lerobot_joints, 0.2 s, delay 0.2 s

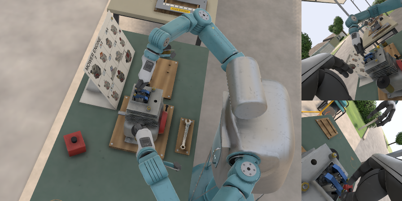R joints 125 43 -88 102 112 -61 -30, 537 -100 1052, 30 0 -96, 9 100 3, 8, tips 15 30 124, 15 64 125, 7 42 72. L joints 106 65 -53 105 123 -73 -20, 479 211 1128, 13 -32 -94, -35 87 -34, 82, tips 15 2 125, 21 -96 126, 4 -96 125. Torso joints 186. Base. Camera 459 779 2169, 1 -59 -81, -99 -14 9
{"right_j1.pos": 125.5, "right_j2.pos": 43.4, "right_j3.pos": -88.5, "right_j4.pos": 101.6, "right_j5.pos": 111.7, "right_j6.pos": -60.8, "right_j7.pos": -30.4, "right_grip.pos": 9, "right_thumb_x.pos": 14.8, "right_thumb_y.pos": 29.9, "right_thumb_z.pos": 124.3, "right_index_x.pos": 15.0, "right_index_y.pos": 64.3, "right_index_z.pos": 125.2, "right_middle_x.pos": 6.8, "right_middle_y.pos": 42.4, "right_middle_z.pos": 72.3, "left_j1.pos": 105.8, "left_j2.pos": 64.9, "left_j3.pos": -53.3, "left_j4.pos": 105.0, "left_j5.pos": 123.0, "left_j6.pos": -72.9, "left_j7.pos": -19.8, "left_grip.pos": 86, "left_thumb_x.pos": 15.0, "left_thumb_y.pos": 1.8, "left_thumb_z.pos": 124.6, "left_index_x.pos": 20.7, "left_index_y.pos": -95.6, "left_index_z.pos": 125.7, "left_middle_x.pos": 4.1, "left_middle_y.pos": -95.7, "left_middle_z.pos": 125.5, "t1.pos": 186.0, "forward.pos": 0.0, "left.pos": 0.0, "turn_left.pos": 0.0}

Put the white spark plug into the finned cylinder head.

{"right_j1.pos": 126.2, "right_j2.pos": 42.8, "right_j3.pos": -87.4, "right_j4.pos": 100.0, "right_j5.pos": 113.0, "right_j6.pos": -62.6, "right_j7.pos": -31.2, "right_grip.pos": 10, "right_thumb_x.pos": 14.9, "right_thumb_y.pos": 29.2, "right_thumb_z.pos": 124.3, "right_index_x.pos": 14.8, "right_index_y.pos": 65.2, "right_index_z.pos": 125.6, "right_middle_x.pos": 5.8, "right_middle_y.pos": 43.0, "right_middle_z.pos": 73.8, "left_j1.pos": 105.8, "left_j2.pos": 64.9, "left_j3.pos": -53.3, "left_j4.pos": 105.0, "left_j5.pos": 123.0, "left_j6.pos": -72.9, "left_j7.pos": -19.8, "left_grip.pos": 86, "left_thumb_x.pos": 15.0, "left_thumb_y.pos": 2.2, "left_thumb_z.pos": 124.8, "left_index_x.pos": 20.7, "left_index_y.pos": -95.8, "left_index_z.pos": 125.7, "left_middle_x.pos": 4.1, "left_middle_y.pos": -96.2, "left_middle_z.pos": 125.5, "t1.pos": 186.0, "forward.pos": 0.0, "left.pos": 0.0, "turn_left.pos": 0.0}
